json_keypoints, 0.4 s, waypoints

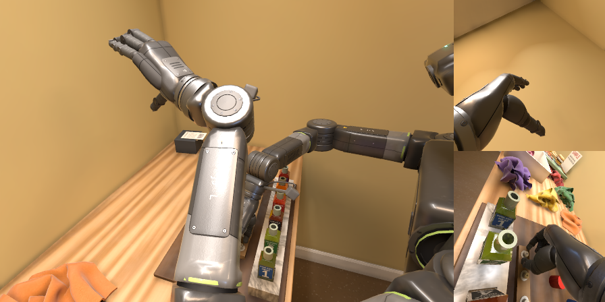R 436 184 45, 0 -1 -100, 5 100 0, 11, tips 15 28 124, 16 65 125, 6 44 75, -10 40 66, -21 39 60. L 604 275 487, 94 0 -34, -34 0 -94, 96, tips 15 12 123, 21 -106 124, 4 -106 125, -13 -107 122, -28 -104 102. Camera 199 528 574, 55 -68 -49, -78 -62 -2
{"right": {"points": [435.4, 184.2, 165.3, 435.2, 168.3, 45.4, 436.6, 198.9, 45.2], "thumb": [15.1, 28.5, 124.3], "index": [15.5, 64.6, 125.2], "middle": [6.3, 43.7, 74.6], "ring": [-9.7, 40.3, 66.0], "little": [-21.4, 39.4, 59.9]}, "left": {"points": [491.1, 274.6, 528.2, 584.2, 274.8, 432.8, 623.7, 274.7, 541.8], "thumb": [15.1, 12.0, 123.1], "index": [21.1, -105.7, 124.2], "middle": [4.0, -106.2, 125.3], "ring": [-12.5, -106.9, 121.5], "little": [-28.1, -104.4, 102.2]}}

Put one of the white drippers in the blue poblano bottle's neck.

{"right": {"points": [435.4, 183.9, 160.4, 435.5, 170.9, 40.4, 436.7, 195.7, 40.3], "thumb": [15.2, 33.6, 123.8], "index": [15.5, 60.4, 124.2], "middle": [6.3, 43.7, 72.6], "ring": [-10.3, 40.4, 65.7], "little": [-21.2, 39.5, 60.0]}, "left": {"points": [490.7, 274.0, 529.0, 583.5, 274.2, 433.3, 623.4, 274.3, 542.2]}}
